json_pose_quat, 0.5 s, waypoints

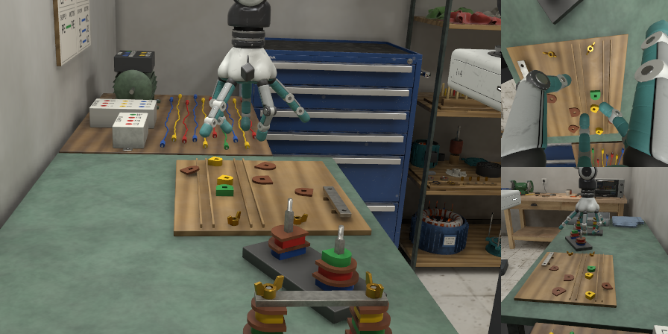R 575 -23 175, -1 1 -100, 52 -85 -1, 62, tips 0 -46 147, 113 -37 129, 20 28 147, -21 29 147, -113 -37 129. Base. Camera 671 1071 451, -9 -95 -31, -100 9 4
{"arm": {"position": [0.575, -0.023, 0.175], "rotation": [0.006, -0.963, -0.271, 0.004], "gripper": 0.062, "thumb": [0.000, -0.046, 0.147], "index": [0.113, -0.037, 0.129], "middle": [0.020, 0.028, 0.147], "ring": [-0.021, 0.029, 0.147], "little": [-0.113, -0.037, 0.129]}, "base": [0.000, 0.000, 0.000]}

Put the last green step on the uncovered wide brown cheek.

{"arm": {"position": [0.603, -0.107, 0.093], "rotation": [-0.003, -1.000, -0.015, 0.002], "gripper": 0.043, "thumb": [0.000, -0.030, 0.146], "index": [0.112, -0.037, 0.129], "middle": [0.017, 0.023, 0.147], "ring": [-0.017, 0.023, 0.146], "little": [-0.113, -0.036, 0.129]}}
